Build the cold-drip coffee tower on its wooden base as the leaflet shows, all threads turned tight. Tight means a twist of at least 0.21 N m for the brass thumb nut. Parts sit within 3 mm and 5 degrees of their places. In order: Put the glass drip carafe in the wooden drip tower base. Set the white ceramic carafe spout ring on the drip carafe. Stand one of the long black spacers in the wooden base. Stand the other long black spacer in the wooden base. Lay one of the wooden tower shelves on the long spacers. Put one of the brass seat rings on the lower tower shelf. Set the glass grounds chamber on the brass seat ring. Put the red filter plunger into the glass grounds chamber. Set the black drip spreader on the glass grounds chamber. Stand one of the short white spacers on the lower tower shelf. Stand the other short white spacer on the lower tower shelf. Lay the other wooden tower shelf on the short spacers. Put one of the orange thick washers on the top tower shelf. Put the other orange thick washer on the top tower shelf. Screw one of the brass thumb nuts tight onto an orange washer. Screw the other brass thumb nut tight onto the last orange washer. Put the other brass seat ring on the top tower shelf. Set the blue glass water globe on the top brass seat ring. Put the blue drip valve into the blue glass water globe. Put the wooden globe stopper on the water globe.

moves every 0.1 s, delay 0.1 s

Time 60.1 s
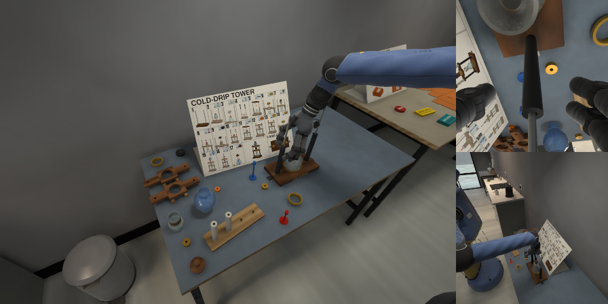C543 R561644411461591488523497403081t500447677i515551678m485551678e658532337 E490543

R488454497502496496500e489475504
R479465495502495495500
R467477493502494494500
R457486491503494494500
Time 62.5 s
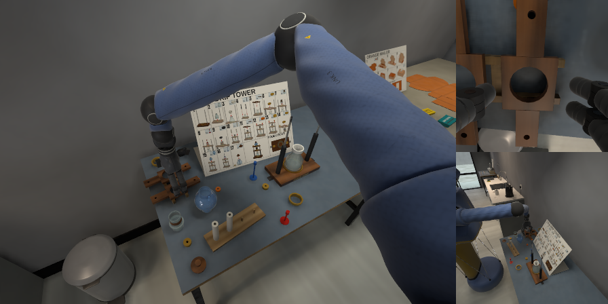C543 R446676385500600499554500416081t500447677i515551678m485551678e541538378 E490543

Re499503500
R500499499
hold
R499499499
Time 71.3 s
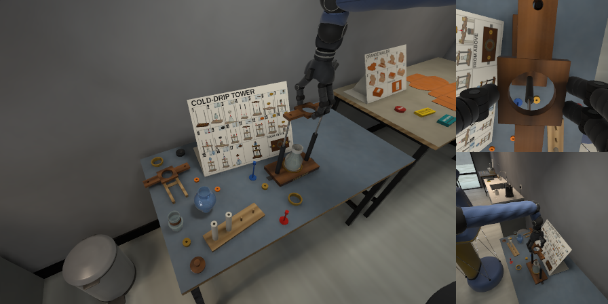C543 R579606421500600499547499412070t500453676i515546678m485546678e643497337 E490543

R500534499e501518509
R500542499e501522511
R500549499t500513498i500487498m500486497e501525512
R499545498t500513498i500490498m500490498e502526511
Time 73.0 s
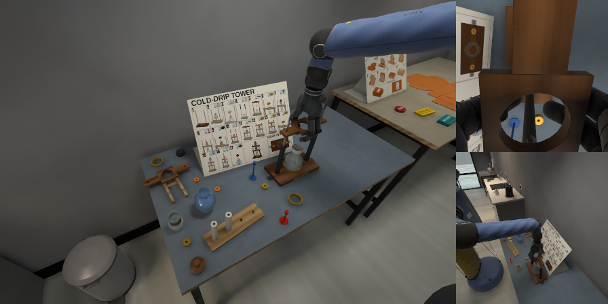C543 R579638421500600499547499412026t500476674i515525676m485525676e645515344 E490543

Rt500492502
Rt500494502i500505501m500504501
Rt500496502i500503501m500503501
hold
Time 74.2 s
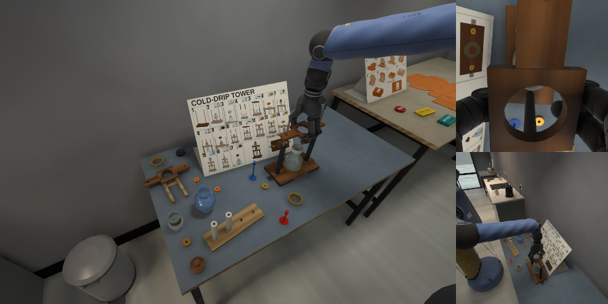C543 R579640421500600499547499412046t500465677i515533678m485533678e645516344 E490543

R499503498
R499503498
R499504498
R499504499t500501499
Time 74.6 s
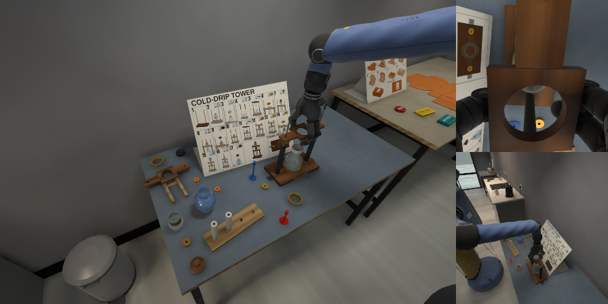C543 R579642421500600499547499412046t500465677i515533678m485533678e645517345 E490543

R499504499
R499504499
R499503498e501511503
R499503498e503514502
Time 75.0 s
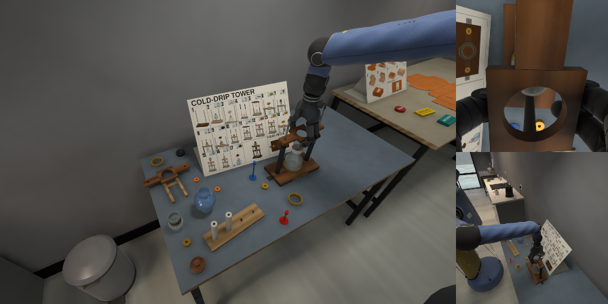C543 R579645421500600499547499412045t500465676i515533678m485533678e645519345 E490543

R500504499500500500500e503514502
R500504499e500510503
R499503499e500507502
R499504498
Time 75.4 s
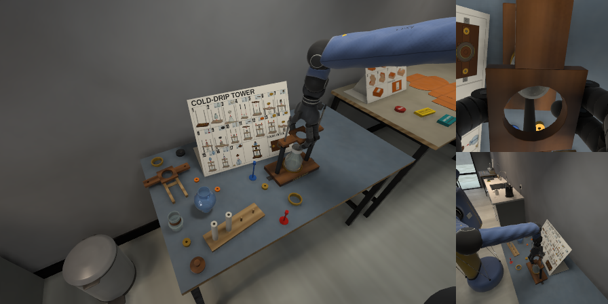C543 R579647421500600499547499412045t500465676i515533678m485533678e646523346 E490543

R499504498
R499504498
R500503499t500500501
R500501499
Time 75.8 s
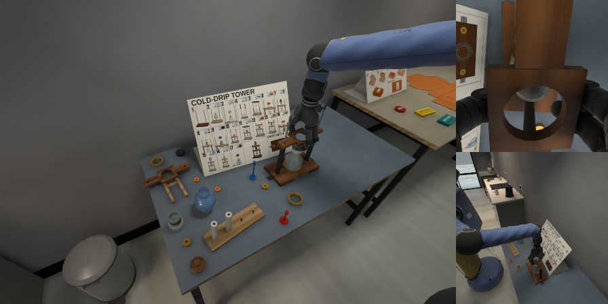C543 R579649421500600499547499412045t500465676i515533678m485533678e646524346 E490543

hold
hold
Rt500496500i500505501m500505501
Rt500486499i500513500m500513500
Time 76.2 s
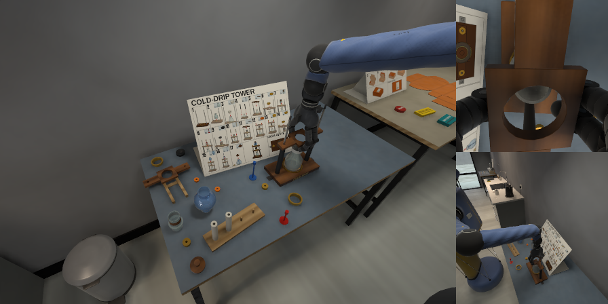C543 R579650421500600499547499412047t500464677i515534678m485534678e646524346 E490543

Rt500475499i500521500m500521500
Rt500479499i500518500m500518500
Rt500490500
Rt500499500
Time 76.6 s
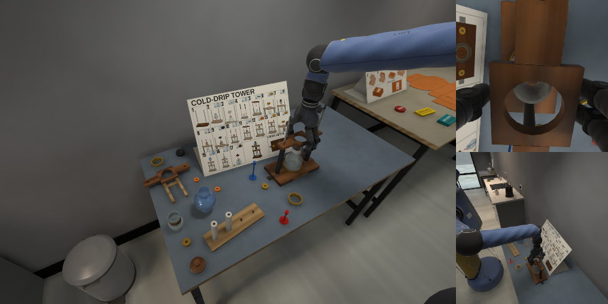C543 R579650421500600499547499412090t500441676i515554678m485554678e646524346 E490543

hold
hold
R499490499
R499479499
R499464499
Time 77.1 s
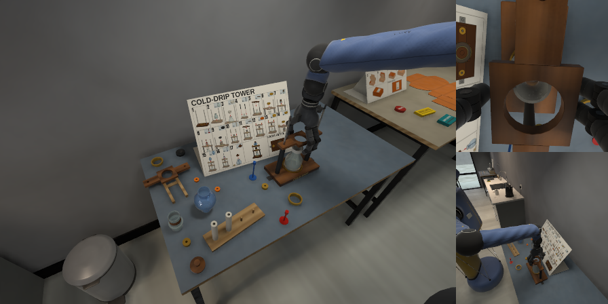C543 R579647421500600499547499412090t500443676i515555678m485555678e646523345 E490543

R498453497e501480493
R497445492500498500500e502476490
R496444485500497499500e504476487
R496448474500496499500
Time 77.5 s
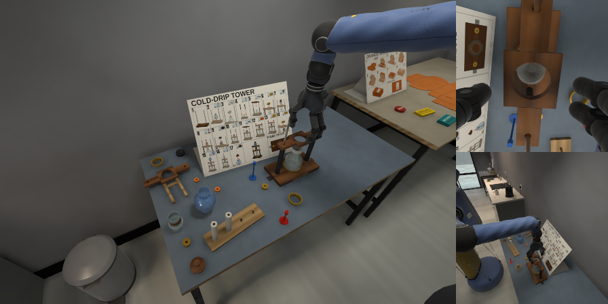C543 R579627419499600500549500413090t500443676i515555678m485555678e649513340 E490543

R494453463499496500500
R494462456499497500500
R493470454499497500500e515490479
R494481457499497500500e510484480
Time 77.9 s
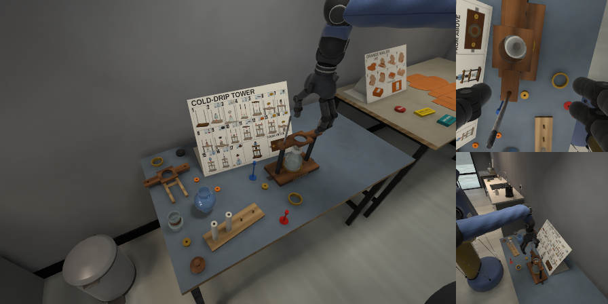C543 R577609403500600500553500415090t500443676i515555678m485555678e656507330 E490543

R494492462499496500500e507487484
R494507467499495500500e508500490
R496521469499496500500e512519496
R497537473499496500500e512527501
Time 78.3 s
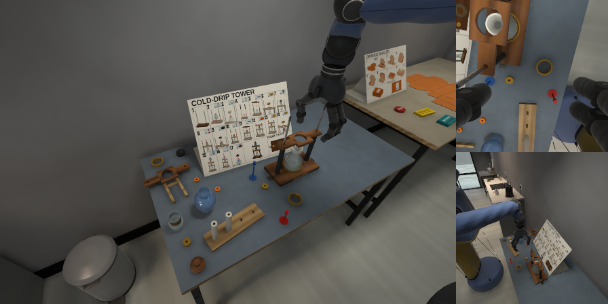C543 R575609388500600500558500419090t500443676i515555678m485555678e661506325 E490543

R498549476499495500500e509528504
R498556480499496500500e506527506
R497558485500496500500e504528508
R498559489501497500500e502528510
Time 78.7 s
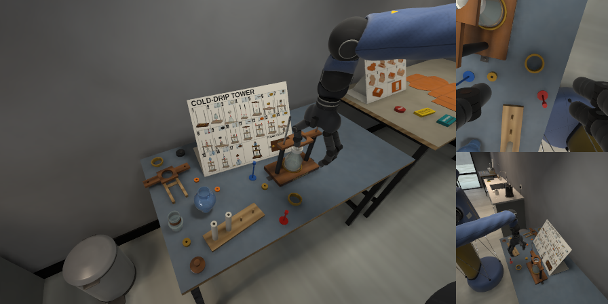C543 R574631379501600499563499422090t500443676i515555678m485555678e662517328 E490543

R499560491501497500500e500528511
R499560493500497501500e498529512
R500559495500498501500e497529512
R500554497501498500500e495527513
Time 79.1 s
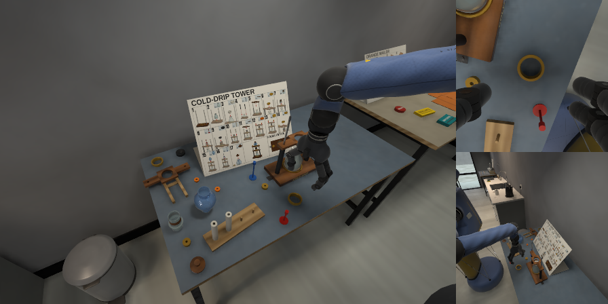C543 R574658376501600499566498425090t500443676i515555678m485555678e660528334 E490543

R500547497
R500535498501499501500e503527503
R500524499501499501500e506527499
R500511499e506518497
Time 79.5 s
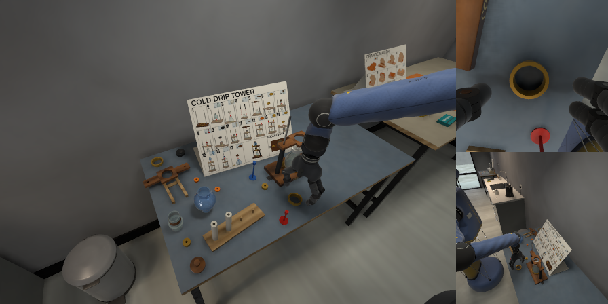C543 R574677375501600499568499427090t500443677i515555678m485555678e659539338 E490543

hold
R499498499
hold
R499500500t500504500i500496500m500496500
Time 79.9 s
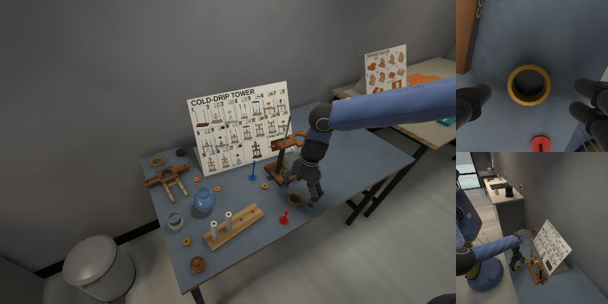C543 R574679375500600500568499427090t500443676i515555678m485555678e659540338 E490543

R498507502t500510500i500495500m500495500e501513501
R496514503t500505500e501522502
R497517502t500505500i500495500m500495500e503525500
R498515500t500504500i500495500m500495500e505525497
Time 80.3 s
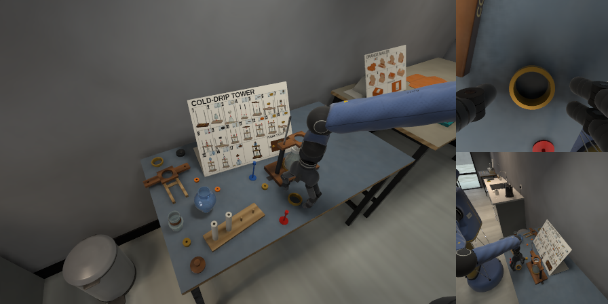C543 R573684377500600499568499427079t500449677i515551678m485551678e659548339 E490543

R499508499t500501500i500499500m500499500e505516496
Rt500504500i500497500m500497500
Rt500501500
Rt500505500i500496500m500496500
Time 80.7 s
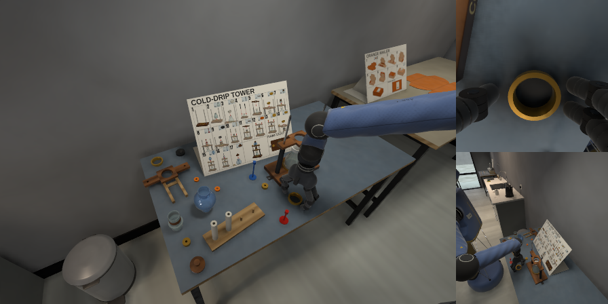C543 R573686377500600500568500427072t500452677i515547678m485548678e660551338 E490543

Ri500496500m500496500
Rt500505500i500495500m500495500
Rt500505500i500495500m500495500
Rt500505500i500495500m500495500
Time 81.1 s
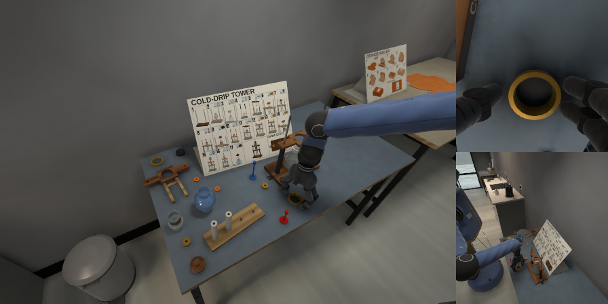C543 R573686377500600500568500427063t500457677i515543678m485543678e660551338 E490543

Rt500505500i500495500m500495500
Rt500505500i500495500m500495500
Rt500505500i500495500m500495500
Rt500501500i500494500m500499500
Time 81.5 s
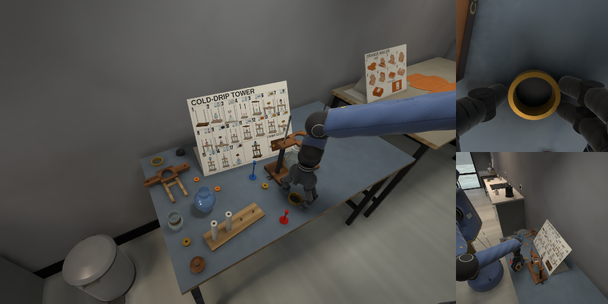C543 R573686377500600500568500427052t500463677i515537678m485538678e660551338 E490543

Rt500503499i500497499m500497499
Rt500507498i500495499m500495499
Rt500512497i500493498m500492498
hold
R499497499
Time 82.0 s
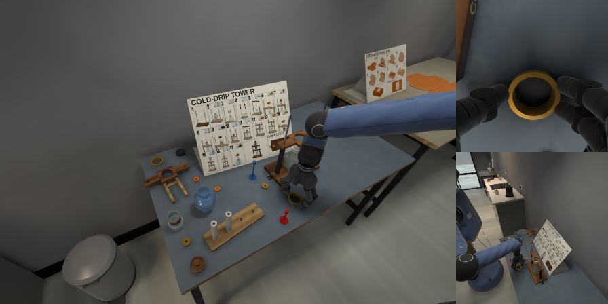C543 R573686377500600500568500427050t500464676i515536678m485537678e660551338 E490543

R499488499m500492499
R499476499
R499462500500499500500
R499451500500498500500e508479490
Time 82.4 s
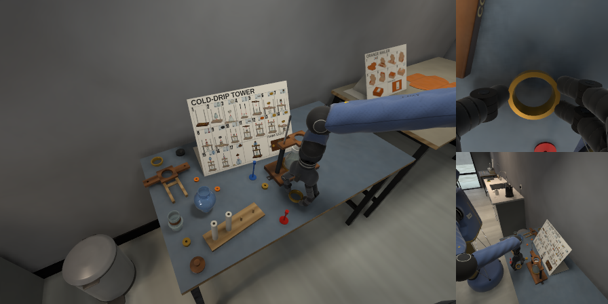C543 R573677377500600500569500427050t500464676i515536678m485537678e662547336 E490543

R499443501500498500500
R498440502500498499500
R499439504500498499500e503477492
R499438506499497500500e502475492
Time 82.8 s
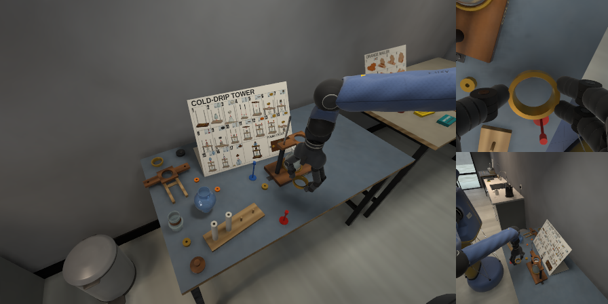C543 R573653378500600501571500429050t500464676i515536678m485537678e664537331 E490543

R500438507499497500500e502476492
R500439509499497500500e501477493
R500443512500497499500e498477496
R500447514500497499500e494472498
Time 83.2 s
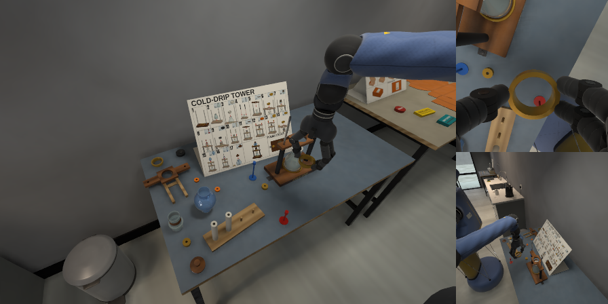C543 R574628382500600501574501433050t500464676i515536678m485537678e665526328 E490543

R500450518499497500500e491465498
R502452523499496500500e488462498
R503460528500496499500e484463501
R504470532500496499500e480462503
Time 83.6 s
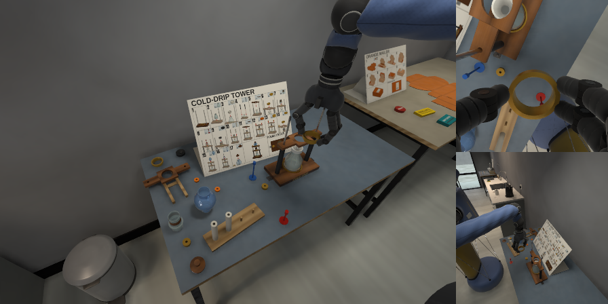C543 R575608392500600500578500437050t500464676i515536678m485537678e659510328 E490543

R504481537500496499500e479465505
R505491540501497500500e479480511
R505503538501497500500e483495515
R505515534501497500500e486505517
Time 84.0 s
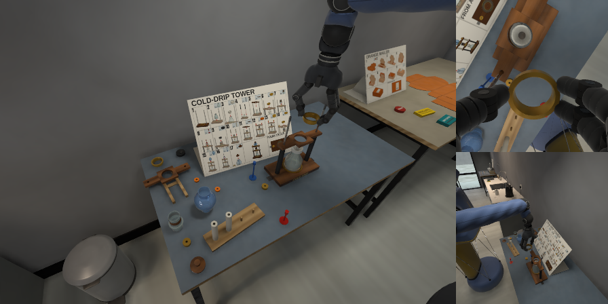C543 R577604409500600499581499441050t500464676i515536678m485537678e650500332 E490543

R503528528501497500500e489513518
R503541521501497499500e491520519
R502547514501497499500e495524517
R500548508502497500500e498525514
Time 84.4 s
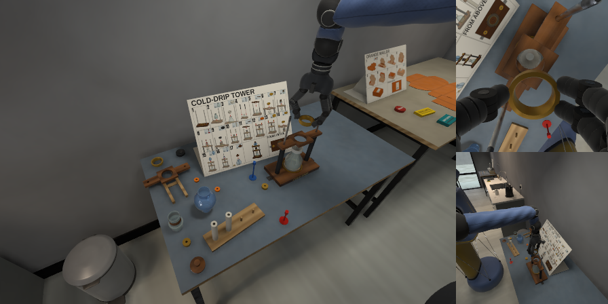C543 R579620419501600499583499445050t500464676i515536678m485537678e645506340 E490543

R500540502e502526510
R500528499501499500500e504524507
R499515498
hold
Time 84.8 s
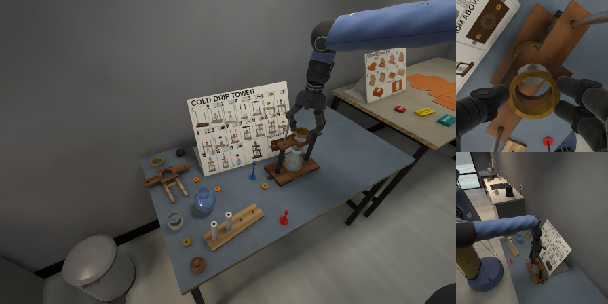C543 R579634421501600500585499447050t500464676i515536678m485537678e645514343 E490543

hold
hold
hold
R500500499
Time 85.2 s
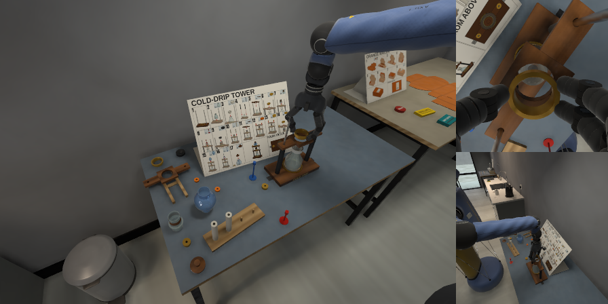C543 R579634421501600500585500447050t500464676i515536678m485537678e646514343 E490543

R500501500
R501502501499500501500
R501502501
R500502500499500500500
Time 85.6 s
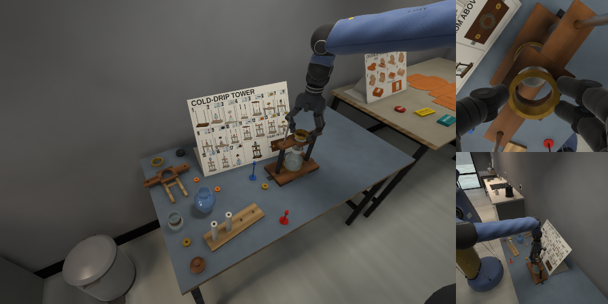C543 R579636421500600499585500447050t500464676i515536678m485537678e646515343 E490543

R500502500
R499502499
R499502499
R499501499
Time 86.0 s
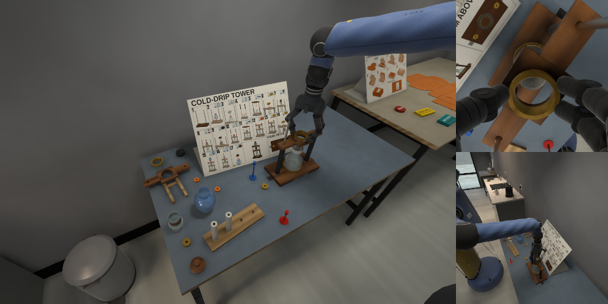C543 R580638422500600498585499447050t500464676i515536678m485537678e645516344 E490543

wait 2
Rt500510498
Rt500505499i500496499m500496499
Rt500499500i500501500m500501500
Rt500498500i500502500m500502500
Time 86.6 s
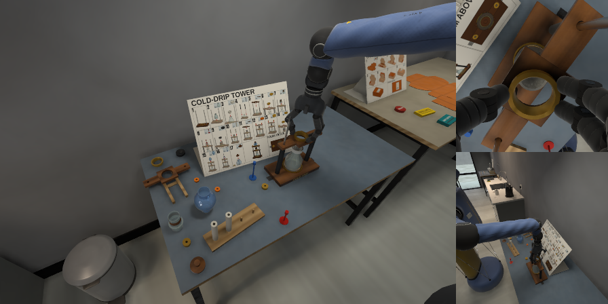C543 R579638422500600498585499447051t500463676i515537678m485537678e645516344 E490543

Rt500497500i500503500m500503500
Rt500497500i500504500m500504500
R500499498t500493500i500507500m500506500
hold
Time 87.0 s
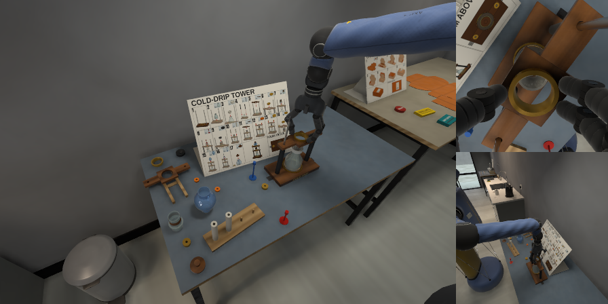C543 R580638422500600498585499447059t500459676i515541678m485541678e645516344 E490543

Rt500495500i500504500
R499498499
hold
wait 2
R499496499
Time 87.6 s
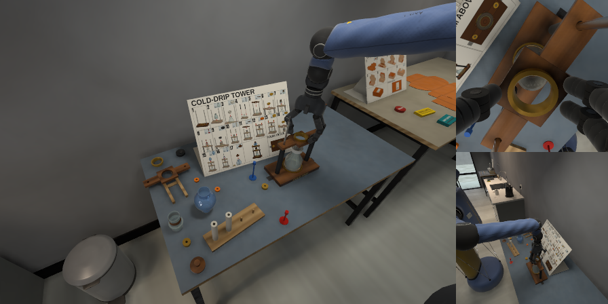C543 R580638422500600498585499447067t500454676i515544678m485544678e645516344 E490543

R499492499
R499490499
R499489498
R499492498
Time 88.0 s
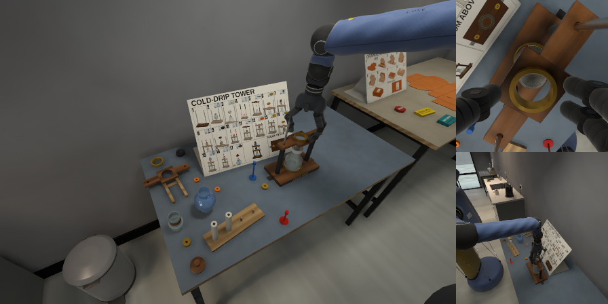C543 R580635422500600499585499447067t500454676i515544678m485544678e646515343 E490543

hold
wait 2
R499497499t500501500i500499500m500499500
R497489497t500505500i500495500m500495500
R493482495
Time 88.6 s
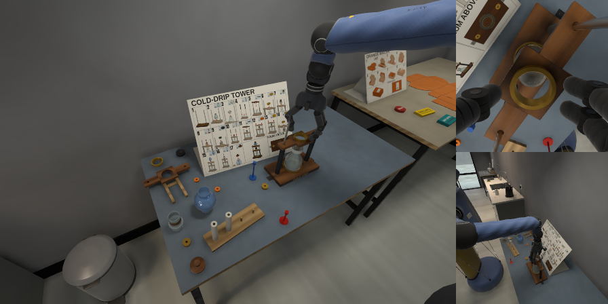C543 R580634421500600498585499447067t500455676i515544678m485544678e646514343 E490543

R484481490t500505500i500495500m500495500
R474484484t500502500i500498500m500498500e493491502
R462491477t500505499i500496499m500496499e489493506
R453498472t500502500i500498500m500498500e486497510
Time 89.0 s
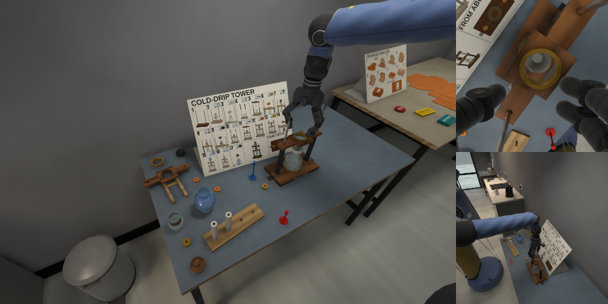C543 R571627417500600499585500447057t500460676i515539678m485539678e643510343 E490543

R449505469t500505499i500496499m500495499e484500513
R448508468t500499500i500500501m500501500e481502516
R448510468m500501500e479504517
R448510468e476504518
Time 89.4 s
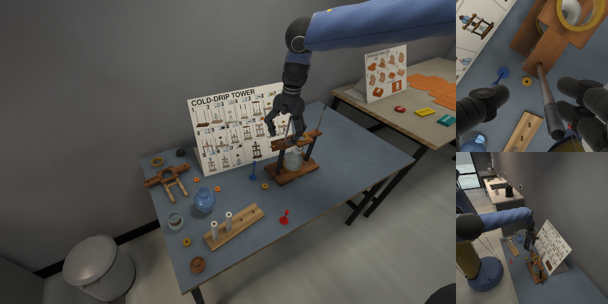C543 R550630403500600499585499447051t500463676i515537678m485536678e634509350 E490543

R449511468t500499501e474504519
R448510468e472503519
R448510468e468505520
R449510468e465506520
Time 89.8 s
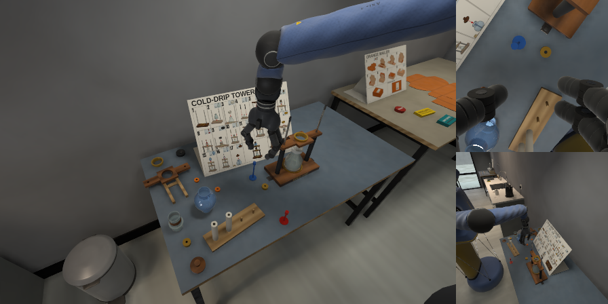C543 R527635390500600499585499447054t500461677i515538679m485537678e620509359 E490543

R448510469501499501500e461507520
R448511468e459506519
R449511468
R449512468
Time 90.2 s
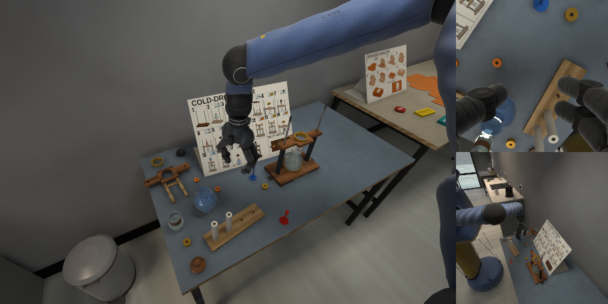C543 R505640376500600500585500447054t500461677i515538679m485537678e600511367 E490543

R449512468
R449513468e449511515
R449514469e447512513
R450516468i500500499e446514511
